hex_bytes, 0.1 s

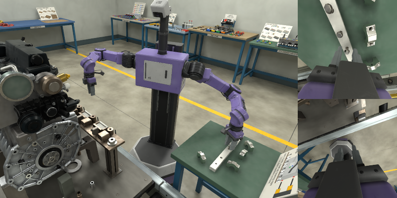R -379 648 1218, 1 100 0, -61 0 79, 30. L 491 774 855, 0 100 0, 28 0 -96, 34. Base. Camera 823, 2 49 87, 100 -3 0

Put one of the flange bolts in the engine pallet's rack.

800800800800800800AF9800800800800800800FF3800800800
